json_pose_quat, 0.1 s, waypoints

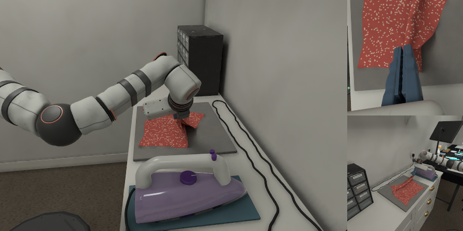R 462 -459 122, 48 46 -74, 79 -60 14, 1. Camera -26 -838 459, 68 55 -48, 62 -78 -1
{"arm": {"position": [0.462, -0.459, 0.122], "rotation": [0.099, -0.826, -0.436, -0.344], "gripper": 0.001}}

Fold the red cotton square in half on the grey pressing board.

{"arm": {"position": [0.454, -0.449, 0.122], "rotation": [0.112, -0.807, -0.477, -0.331], "gripper": 0.000}}
